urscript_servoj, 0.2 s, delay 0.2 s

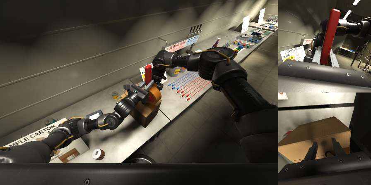R joints 91 10 -110 69 -69 20 15, 569 -93 232, -15 14 -98, -68 -73 0, 48. L joints 36 19 -75 120 35 -27 27, 512 -59 423, 73 -65 21, -68 -72 11, 22. Torso joints 875. Base. Head 0 50. Camera 123 1 786, 64 0 -76, 0 -100 0
servoj([1.5945, 0.1666, -1.9190, 1.2112, -1.2002, 0.3430, 0.2578]) # right
rq_move(143) # right
servoj([0.6253, 0.3255, -1.3157, 2.0921, 0.6163, -0.4736, 0.4750]) # left
rq_move(204) # left
set_torso([0.875])
set_base([0.000, 0.000, 0.0000])
set_head([0.0015, 0.8728])

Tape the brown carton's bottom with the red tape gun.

servoj([1.5832, 0.1613, -1.9290, 1.1952, -1.1896, 0.3458, 0.2474]) # right
servoj([0.7060, 0.5076, -1.2240, 1.9773, 0.4798, -0.3807, 1.0409]) # left
rq_move(255) # left
set_torso([0.873])
set_head([-0.0007, 0.8728])
